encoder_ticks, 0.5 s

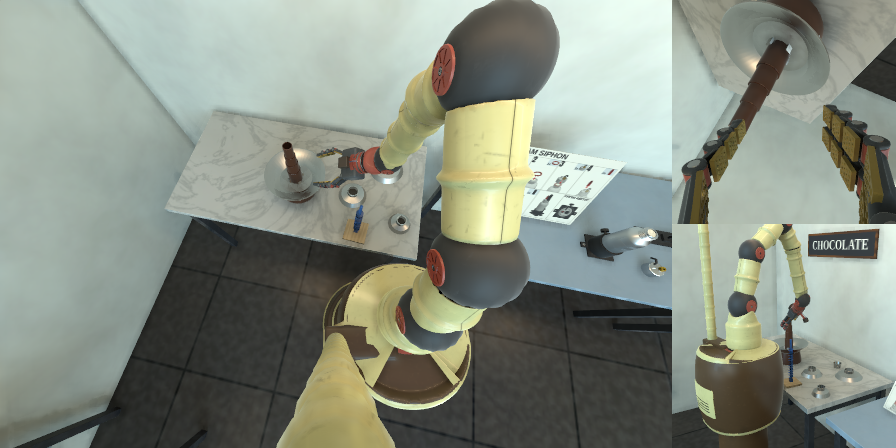R joints -5 16 26 120 -77 -44 -9, 524 237 325, 30 71 -64, -92 4 -39, 88. Torso joints 323. Camera 34 192 1068, 36 -1 -93, -1 -100 0
1986,2235,2343,3415,1174,1543,1951,88,323

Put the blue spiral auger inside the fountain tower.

1941,2134,2334,3475,1122,1712,1852,88,323
